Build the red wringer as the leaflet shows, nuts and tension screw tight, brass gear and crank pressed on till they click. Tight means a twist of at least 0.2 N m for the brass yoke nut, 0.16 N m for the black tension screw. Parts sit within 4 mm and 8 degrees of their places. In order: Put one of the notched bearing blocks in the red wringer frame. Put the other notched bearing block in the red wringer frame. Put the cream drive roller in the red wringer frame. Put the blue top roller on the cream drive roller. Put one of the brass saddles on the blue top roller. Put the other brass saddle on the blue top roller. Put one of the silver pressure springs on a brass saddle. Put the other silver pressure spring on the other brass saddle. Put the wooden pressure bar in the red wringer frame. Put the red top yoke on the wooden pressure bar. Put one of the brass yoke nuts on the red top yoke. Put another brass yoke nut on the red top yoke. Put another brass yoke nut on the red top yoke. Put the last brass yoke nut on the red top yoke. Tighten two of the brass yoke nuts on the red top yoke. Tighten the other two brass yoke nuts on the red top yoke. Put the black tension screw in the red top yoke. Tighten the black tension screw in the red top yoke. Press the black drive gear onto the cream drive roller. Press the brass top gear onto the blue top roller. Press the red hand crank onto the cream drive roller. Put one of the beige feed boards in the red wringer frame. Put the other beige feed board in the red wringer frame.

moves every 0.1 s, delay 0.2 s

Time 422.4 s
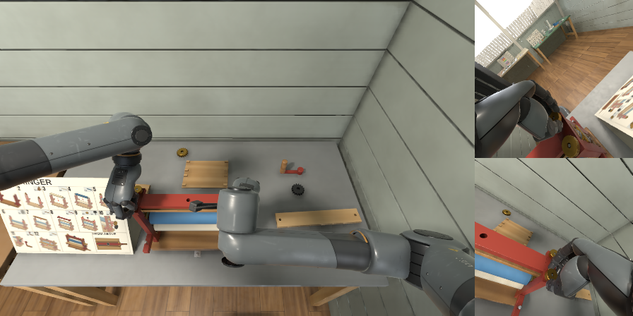C551 R503640324500600499532501595015t514530623i525563624m506559624r487542556e580607278 L427640324500600499519500598016t517469623i525439624m506436624r486457557e387563280 E500550

hold
hold
Lt499485495i500505498m500507497
Lt500495499i500501500m500502500
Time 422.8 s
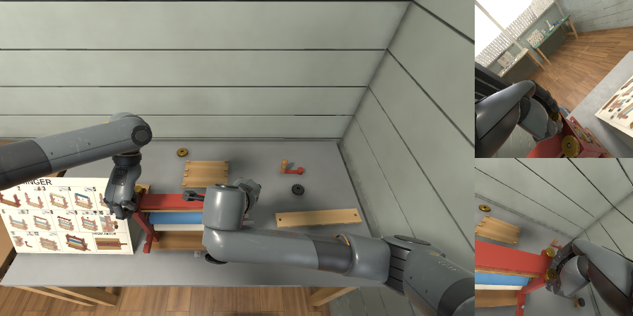C551 R503640324500600499544501590015t515530623i525563624m506559624r486543556e578608277 L427640324500600499519501598016t517469623i525439623m506436624r486457557e387563280 E500550

Lt500501500i500499500m500499500
Lt500501500i500498500m500498500
L501499499t499501500i500498500m500498500
Lt499501499i500497500m500497500
Lt499505500i501493501m500494500r500501502
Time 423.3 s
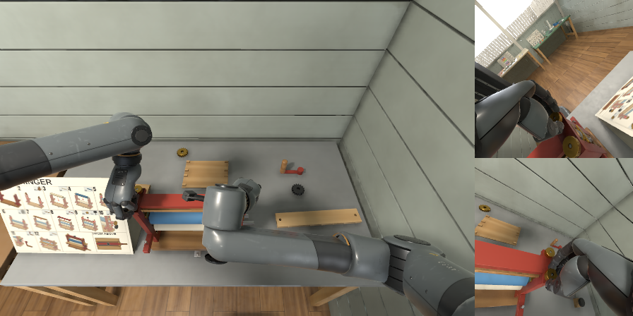C551 R503640324500600499544501590015t515530623i525563625m506559624r486543556e577608278 L427640323501600499519501598021t517473623i525438624m506435624r486457557e387563281 E500550

Lt499506500i501492501m500494500r500501505
Lr500501505
Li500496500r500501505
Lr500501505
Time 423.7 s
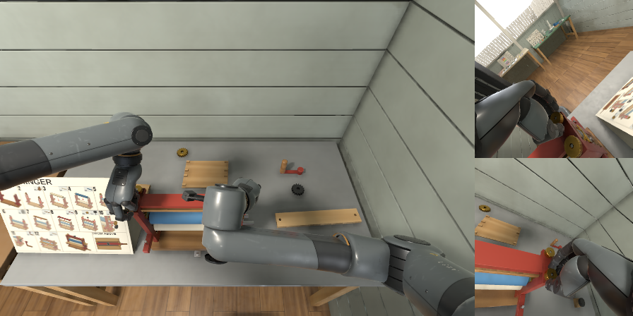C551 R502640324500600499544501590015t515530623i525564625m506559624r486543556e577608278 L427640323500600500519500598032t516478623i526430624m506429624r487458560e387563281 E500550

L499498500t501500500r500501504
L499496500500498500500r500501503
L499497500500489500500
L499499500500479500500
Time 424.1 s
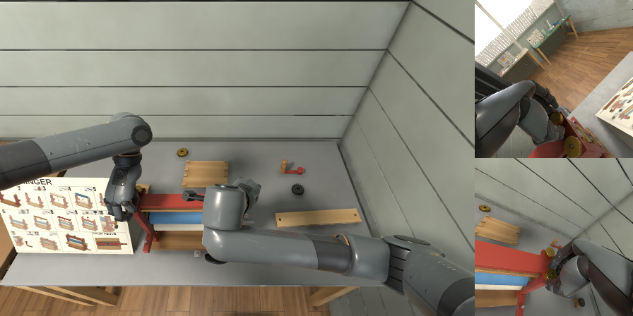C551 R502640324500600499544501590015t515530623i525564625m506559624r486543556e577608278 L427640323500600500519500598035t516479623i526428624m506428624r487459565e387563281 E500550

L499501499500467500500
L500501499500458499500e490493486
L500500499500455499500
L500500499500454499500
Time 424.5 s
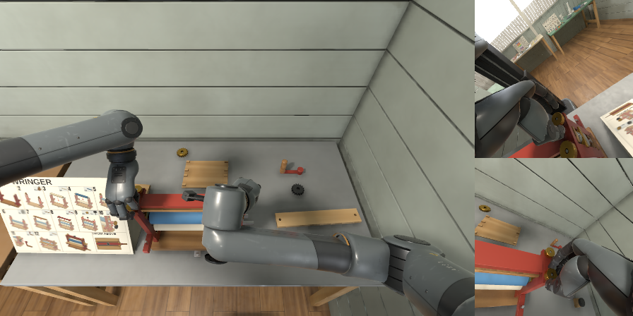C551 R502640324500600499544501590015t516530623i525564625m506559624r486543556e577608278 L427639323499600500480500598035t517479623i526428624m506428624r487460566e384561276 E500550

L500501499500454499500
L499501500500454499500
L499500500500454499500e487479471
L499500500500454499500
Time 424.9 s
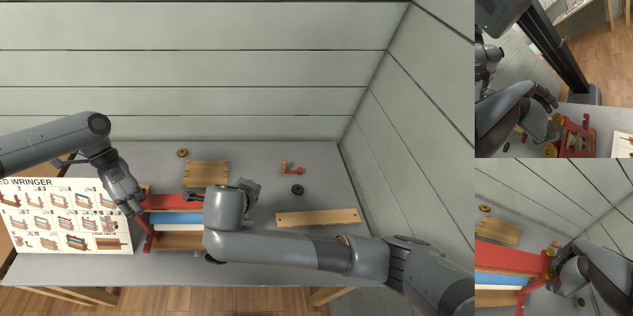C551 R502640324500600499544501590015t516530623i525564625m506559624r486543556e577608278 L428639323499600500421500562035t517479623i526428624m506428624r487460566e378557266 E500550

L500500499501454500500
L500500499501455500500
L500500499501458499500
L500501499501460499500
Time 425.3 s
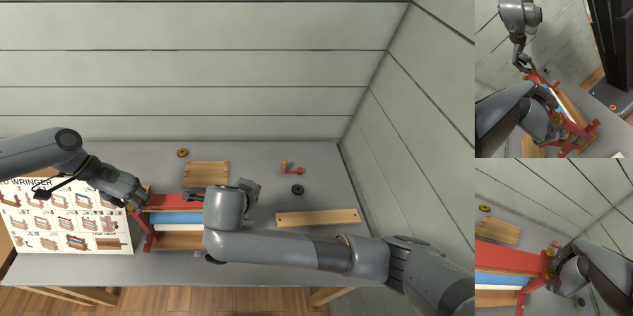C551 R502640324500600499544501590015t516530623i525564625m506559624r486543556e577608278 L428639323499600499400499496035t517479623i526428624m506428624r487460566e374546254 E500550

L500501499501466499500
L501500499501473499500
L502501499501484499500
Ri499486495m500489495 L502504499501494499500
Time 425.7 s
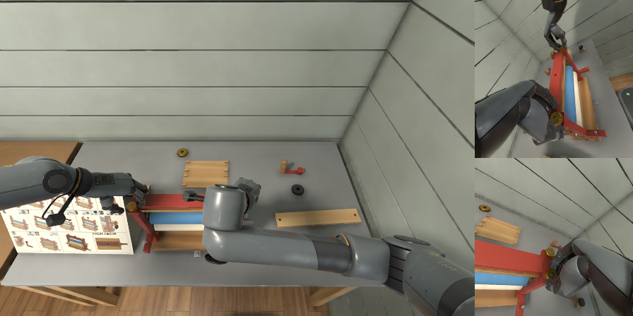C550 R502640324500600499544501590015t516530623i525564625m506559624r486543556e577608278 L428640323499600499415499447035t517479623i526428624m506428624r487460566e374539248 E500550

L500505499
hold
hold
Lm500501500
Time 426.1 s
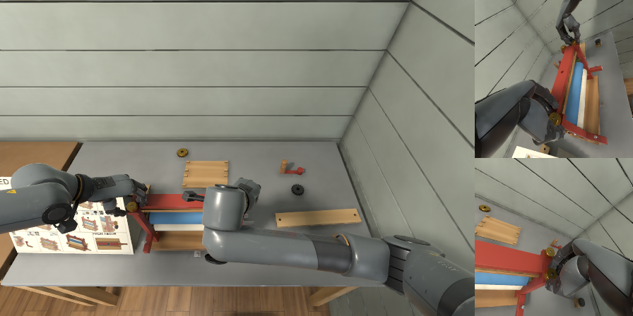C551 R502640324500600499544501590015t516530623i525564625m506559624r486543556e577608278 L429641322500600500424500435035t517479623i526428624m506428624r487460566e374539246 E500550

Lt500494500i499506500m500507500
Lt500489500i499511500m500511500
Lt500495500i500502500m500502500
Lt501488498i500505499m500504498r500500498
Lt502482494i500506498m500508496r500500497
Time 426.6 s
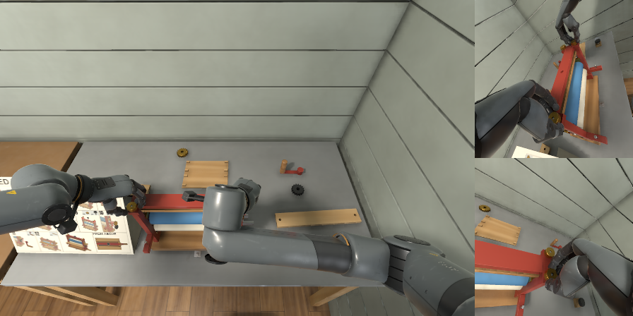C551 R502640324500600499544501590015t516530623i525564625m506559624r486543556e577608278 L429641322500600500424500435022t517473623i525435625m506434625r487460566e374539246 E500550

Lt502478492i499510497m500510495
L500500501t502479492i499510497m500513495r500500497
Lm500514495r500500497
L499500502500507500500
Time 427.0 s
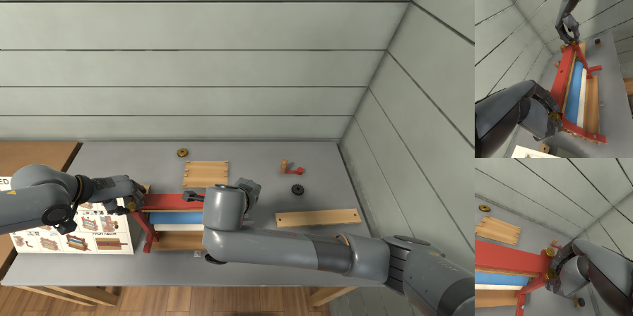C550 R503640324500600499544500590015t516530623i525564625m506559624r486543556e577608278 L428641322500600500424500435015t518468622i525439623m506434624r487460564e374539246 E500550

L499500502500516501500t501480493r500500497
L498501501500524501500
L498501501499532500500
L499500502499537500500m500512496r500499498
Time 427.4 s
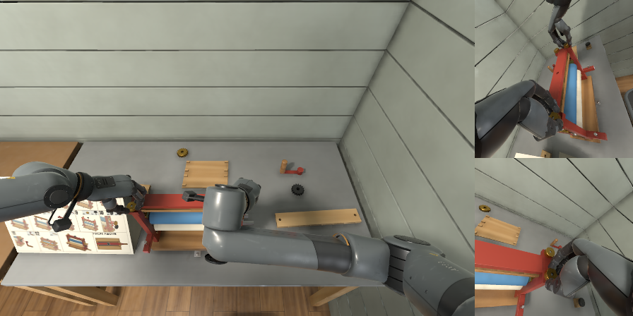C550 R502640324500600500544500590015t516530623i525564625m506559624r486543556e577608278 L428641322499600500414499448014t519468622i525439623m506435624r487460560e374539248 E500550

L499500502500542500500e503522524
L500500502500545500500
L500501502499546500500t499479493r500499499
L501501502499547500500
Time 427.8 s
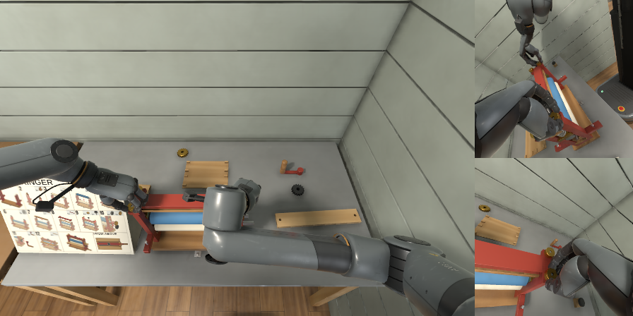C550 R503641324500600500544500590015t516530623i525564625m506559624r486543556e578608278 L428642322500600500401500513014t519468623i525440623m506436624r487459558e375550258 E500550

L501500502499547500500e513521531
L502500501500547501500
L502500501500547501500t498479492i500505498m500510496r500499499
L502500501499547500500
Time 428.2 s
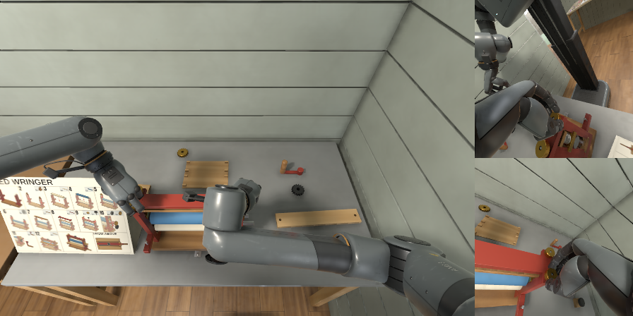C551 R503640324500600499544500590015t516530623i525564625m506559624r486543556e578608278 L427640323500600500433500574014t519469623i525440623m506437624r487458557e380558270 E500550

L502500501499547500500t497480492m500509496e515506524
L502500501500544501500
L503500500500536501500
L503500499500526500500
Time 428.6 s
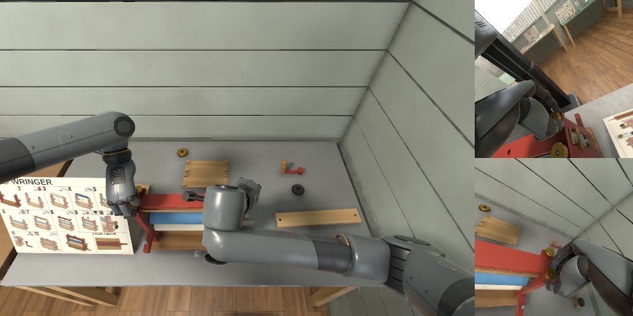C551 R503640324500600499544501590015t515530623i525564624m506559624r486543556e578608278 L426641324500600500495500600015t519468623i525439623m506436624r486457556e386562279 E500550

L503500498500514500500t498479492i500506498m500511495
hold
L503500498499501500500
hold
